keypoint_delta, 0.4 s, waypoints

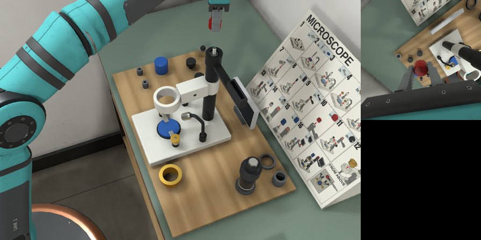R 84 599 726, 0 100 1, -1 1 -100, 33. Camera 864, -1 82 57, 100 1 0

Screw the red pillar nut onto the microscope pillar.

R491441403497501466502500531
